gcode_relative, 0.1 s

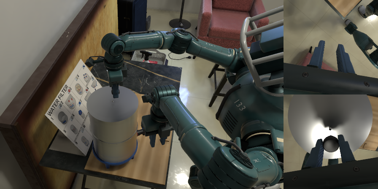R 555 -9 1170, 0 0 -100, 39 -92 0, 30. L 361 161 1134, 1 2 -100, -87 -49 -2, 26. Base. Camera 333 682 1836, 12 -72 -69, -98 -20 3

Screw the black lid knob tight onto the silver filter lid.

T1 G91 G1 X3.7 Y0.8 Z-6.8 A0.1 B-0.3 C0.0 S0.0
